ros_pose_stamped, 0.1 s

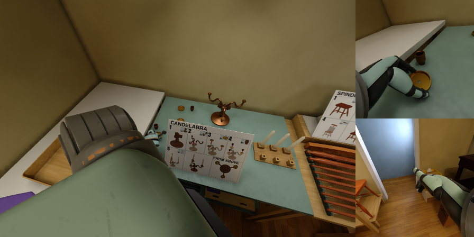R 277 -708 362, 74 6 -66, 8 -100 0, 0, tips 54 81 67, 19 68 88, 4 70 94. L 227 566 12, 49 8 -87, 16 -99 1, 36, tips 13 -5 106, 13 -71 108, 5 -37 54. Base. Head 54 50. Camera 35 61 811, 38 52 -77, 81 -59 0
right_pose: {position: {x: 0.2769, y: -0.7083, z: 0.3617}, orientation: {x: -0.911, y: -0.038, z: -0.409, w: 0.018}}
right_gripper: {position: 0.0000}
right_thumb: {thumb_x: 0.0544, thumb_y: 0.0805, thumb_z: 0.0673}
right_index: {index_x: 0.0190, index_y: 0.0679, index_z: 0.0881}
right_middle: {middle_x: 0.0042, middle_y: 0.0704, middle_z: 0.0937}
left_pose: {position: {x: 0.2265, y: 0.5658, z: 0.0124}, orientation: {x: -0.963, y: -0.081, z: -0.258, w: 0.019}}
left_gripper: {position: 0.0360}
left_thumb: {thumb_x: 0.0131, thumb_y: -0.0051, thumb_z: 0.1056}
left_index: {index_x: 0.0131, index_y: -0.0708, index_z: 0.1079}
left_middle: {middle_x: 0.0053, middle_y: -0.0365, middle_z: 0.0542}
base: {forward: 0.0000, left: 0.0000, turn_left: 0.000}
head: {pan: 0.943, tilt: 0.873}

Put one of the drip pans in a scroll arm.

right_pose: {position: {x: 0.2768, y: -0.7081, z: 0.3619}, orientation: {x: -0.912, y: -0.038, z: -0.409, w: 0.018}}
right_thumb: {thumb_x: 0.0540, thumb_y: 0.0808, thumb_z: 0.0671}
right_index: {index_x: 0.0191, index_y: 0.0680, index_z: 0.0881}
right_middle: {middle_x: 0.0043, middle_y: 0.0701, middle_z: 0.0938}
left_pose: {position: {x: 0.2268, y: 0.5663, z: 0.0174}, orientation: {x: -0.963, y: -0.081, z: -0.257, w: 0.019}}
left_gripper: {position: 0.0211}
left_thumb: {thumb_x: 0.0130, thumb_y: -0.0169, thumb_z: 0.1055}
left_index: {index_x: 0.0137, index_y: -0.0658, index_z: 0.1079}
left_middle: {middle_x: 0.0053, middle_y: -0.0365, middle_z: 0.0534}
head: {pan: 0.942, tilt: 0.873}
